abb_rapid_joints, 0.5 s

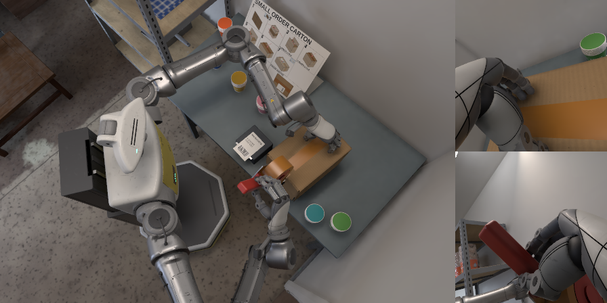R joints 85 98 -108 137 50 61 78, 403 -181 416, -38 92 -5, 61 29 74, 17, tips 15 31 133, 25 65 135, 7 63 134, -11 60 131. L joints 83 38 -68 104 62 -66 51, 672 -47 219, 0 -3 -100, -80 60 -2, 77, tips 11 -4 134, 25 -98 135, 6 -98 135, -11 -98 131. Torso joints 649. Base. Camera 336 -388 1374, 0 32 -95, 97 -21 -7
T_ROB_R: MoveAbsJ [85.1,98.2,-108.0,137.5,49.5,60.6,78.4], vmax, fine, tool0;
T_ROB_R: g_MoveTo 16.8;
T_ROB_R: Set_thumb [15.4,31.2,133.4];
T_ROB_R: Set_index [25.0,65.3,135.4];
T_ROB_R: Set_middle [6.9,63.1,134.3];
T_ROB_R: Set_ring [-10.8,60.1,130.5];
T_ROB_L: MoveAbsJ [82.7,38.3,-68.5,104.2,62.3,-66.2,51.0], vmax, fine, tool0;
T_ROB_L: g_MoveTo 77.1;
T_ROB_L: Set_thumb [11.0,-4.4,133.9];
T_ROB_L: Set_index [24.7,-97.6,135.3];
T_ROB_L: Set_middle [6.4,-97.8,135.4];
T_ROB_L: Set_ring [-11.5,-98.0,131.2];
Set_torso [649.2];
Set_base [0.0,0.0,0.0];

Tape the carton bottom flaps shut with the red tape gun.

T_ROB_R: MoveAbsJ [86.3,88.6,-107.3,130.4,53.7,62.8,72.6], vmax, fine, tool0;
T_ROB_R: g_MoveTo 1.8;
T_ROB_R: Set_thumb [6.4,63.3,120.6];
T_ROB_R: Set_index [22.4,46.7,127.6];
T_ROB_R: Set_middle [6.9,57.4,131.9];
T_ROB_R: Set_ring [-10.8,56.0,128.5];
T_ROB_L: MoveAbsJ [81.4,38.5,-68.9,105.0,60.0,-65.1,52.0], vmax, fine, tool0;
T_ROB_L: g_MoveTo 74.7;
T_ROB_L: Set_thumb [11.0,-6.9,133.7];
T_ROB_L: Set_index [24.6,-97.8,135.3];
T_ROB_L: Set_middle [6.3,-97.4,135.8];
T_ROB_L: Set_ring [-11.5,-98.1,131.2];
Set_base [0.1,-0.1,0.0];
